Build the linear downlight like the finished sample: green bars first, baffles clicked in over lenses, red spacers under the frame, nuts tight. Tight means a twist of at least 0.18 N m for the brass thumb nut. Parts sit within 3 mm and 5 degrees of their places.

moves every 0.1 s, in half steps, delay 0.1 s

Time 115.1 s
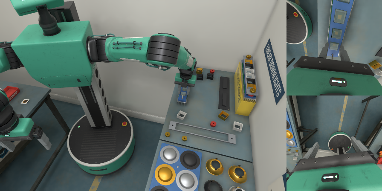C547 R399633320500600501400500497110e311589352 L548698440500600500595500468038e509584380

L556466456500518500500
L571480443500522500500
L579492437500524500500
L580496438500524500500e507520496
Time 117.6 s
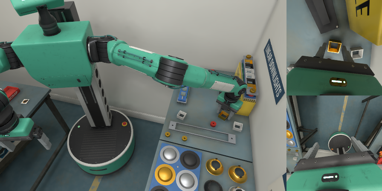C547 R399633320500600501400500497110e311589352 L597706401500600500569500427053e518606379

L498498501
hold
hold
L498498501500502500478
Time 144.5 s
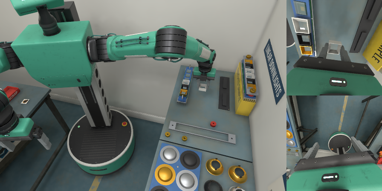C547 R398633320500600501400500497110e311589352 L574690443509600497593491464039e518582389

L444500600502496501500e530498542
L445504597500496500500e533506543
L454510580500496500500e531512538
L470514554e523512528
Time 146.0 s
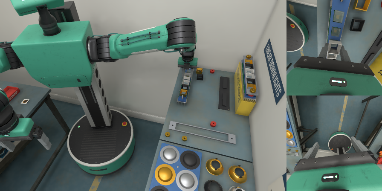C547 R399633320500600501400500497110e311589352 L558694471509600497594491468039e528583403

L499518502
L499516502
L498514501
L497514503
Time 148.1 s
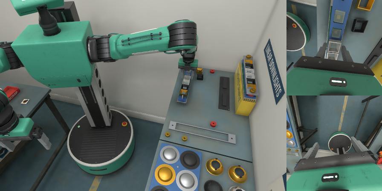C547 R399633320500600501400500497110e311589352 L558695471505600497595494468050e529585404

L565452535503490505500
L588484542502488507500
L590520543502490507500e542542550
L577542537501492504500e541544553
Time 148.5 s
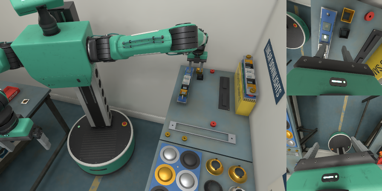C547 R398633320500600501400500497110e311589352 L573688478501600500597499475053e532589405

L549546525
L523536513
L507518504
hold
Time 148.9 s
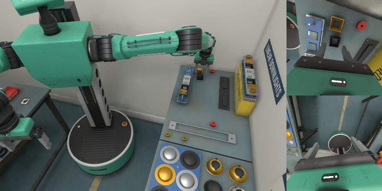C547 R399633320500600501400500497110e311589352 L582697482499600500597500477053e538596414

L498500501
L498500501
hold
hold
hold
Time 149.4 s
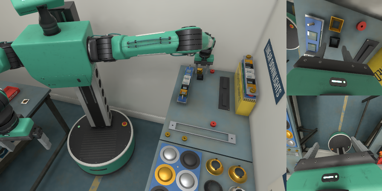C547 R398633320500600501400500497110e311589352 L583697483500600500597500477053e538597415

L498510501
L498524501
L499538502
L499544502
L498536501
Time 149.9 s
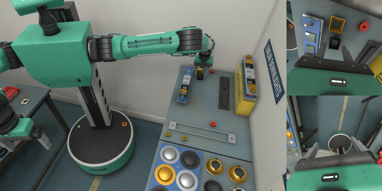C547 R398633320500600501400500497110e311589352 L583701483500600500597500477053e539598416

L498522501
L499508502
hold
hold
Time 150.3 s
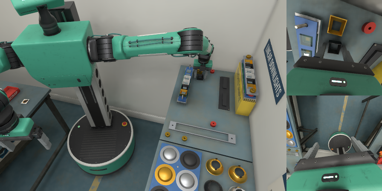C547 R399633320500600501400500497110e311589352 L583707483500600500597500477053e541600418

L498498501
hold
hold
L498498501500500500477
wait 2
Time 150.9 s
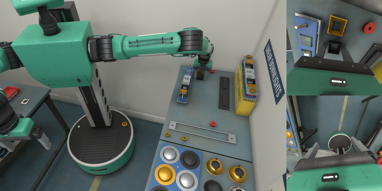C547 R398633320500600501400500497110e311589352 L583707483500600500597500477041e541600418

hold
L499496502
L499486502
L498472501
L491448502
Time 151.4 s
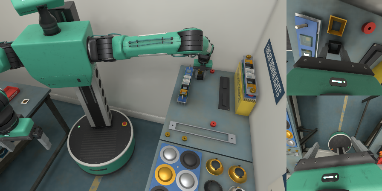C547 R399633320500600501400500497110e311589352 L583707483500600500597500477039e540600418

L481428501500502500500
L456428500500506500500e476460468
L432444497500510500500
L416472496500512500500
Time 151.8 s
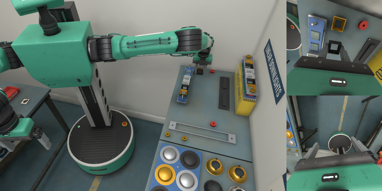C547 R399633320500600501400500497110e311589352 L579694482500600500597500476039e537595412

L418496497500512500500
L440512497
L465516500499504502500
L485510502
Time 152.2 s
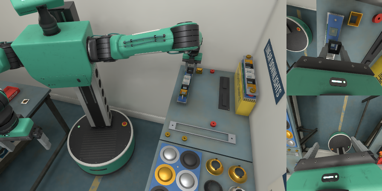C547 R398633320500600501400500497110e311589352 L563692481501600500595499468039e533589408

hold
L498498501
hold
hold
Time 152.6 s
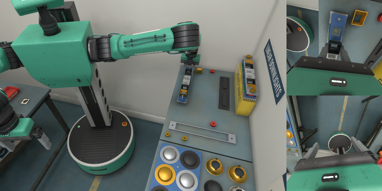C547 R399633320500600501400500497110e311589352 L561694481500600500595500468039e533589408

hold
hold
hold
hold
L499500504
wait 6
L498506501
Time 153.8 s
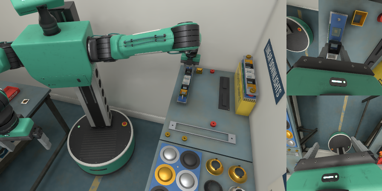C547 R398633320500600501400500497110e311589352 L562694481500600500595500468039e533589408

L498514499
L498518501
L498518501
L499516502
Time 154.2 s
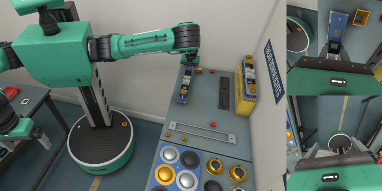C547 R399633320500600501400500497110e311589352 L561697481500600500595500468039e534590409

L499512502
L498514501
L498518501
L498524499
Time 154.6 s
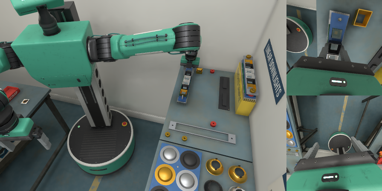C547 R398633320500600501400500497110e311589352 L562699481500600500595500468039e535591410

L498530499
hold
hold
hold
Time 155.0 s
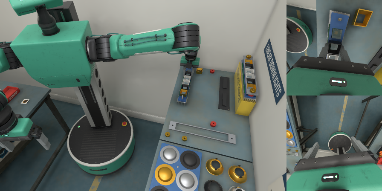C547 R398633320500600501400500497110e311589352 L562700481500600500595500467039e535592411

L498514501
L498504501498498501511
L498500499
L498500501500500500500
hold
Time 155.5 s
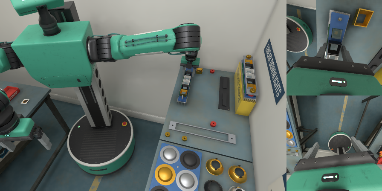C547 R399633320500600501400500497110e311590352 L562700481500600499595500468050e535592410

L496492501
L498484501
L499474502
L505450506e487482486
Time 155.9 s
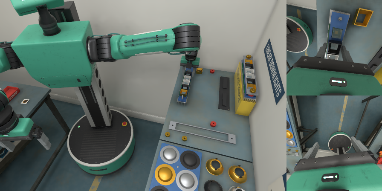C547 R398632320500600501400500497110e311589352 L561699481500600500595500468050e535591410

L513432512502498499500e484480483
L535436529509498496500
L559454546516498494500
L573486557518498495500
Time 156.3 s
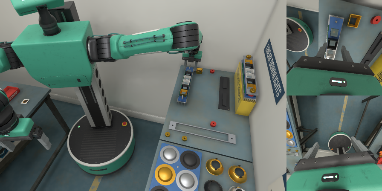C547 R398633320500600501400500497110e311590352 L564689483500600501595500469050e532589407

L575514557518496495500
L563542547514496496500
L548552537507498496500
L527546522503500497500
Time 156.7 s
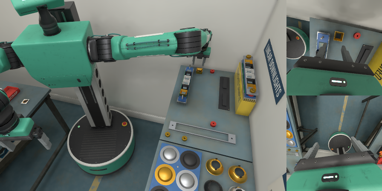C547 R399633320500600501400500497110e311589352 L580689494504599515596501471050e537597412

L513532512
L503516503501500498500
hold
hold
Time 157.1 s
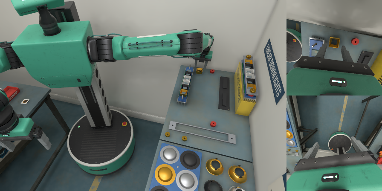C547 R398633320500600501400500497110e311590352 L584697497505599516596500471050e540601416

hold
hold
L499510504
L500522506
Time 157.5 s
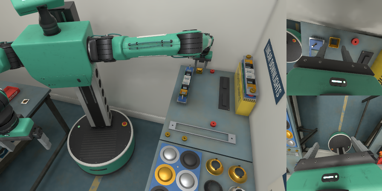C547 R398633320500600501400500497110e311590352 L584697497505598517596500471050e540601416

L500536508
L500542508
L500536508
L500520506
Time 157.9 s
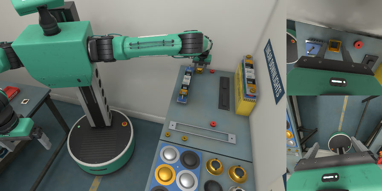C547 R399633320500600501400500497110e311590352 L585705498505599516596500471050e542603419

L499508504
hold
L498498501
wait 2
L499498502500500500481
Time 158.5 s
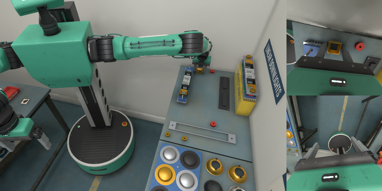C547 R398633320500600501400500497110e311590352 L585707499505598517596500471050e542605421

hold
hold
hold
L498496501
L496484499500500500490
